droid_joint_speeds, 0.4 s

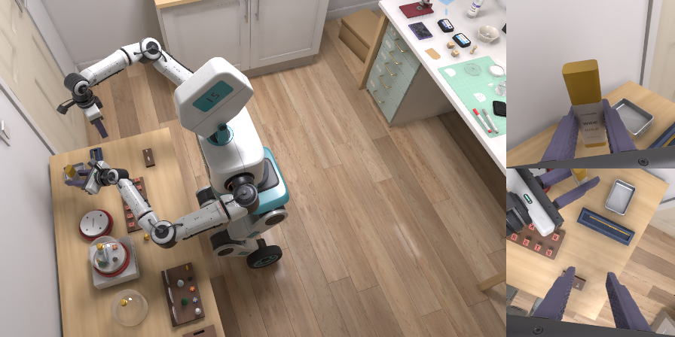R joints 142 26 -128 71 -45 98 16, 492 -223 265, 0 0 -100, 27 -96 0, 50. L joints 83 8 -85 80 30 -48 -120, 670 -138 118, 77 -48 -42, -53 -85 0, 33. Torso joints 206. Base. Camera 251 839 1537, -18 -48 -86, -94 33 1

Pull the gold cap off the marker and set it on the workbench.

[0.00, 0.00, 0.00, 0.00, 0.00, 0.00, 0.00, 0.61, 0.06, 0.24, -0.12, 0.40, 0.42, 0.43, -0.43, 0.82, 0.000, 0.000, 0.000, 0.000]
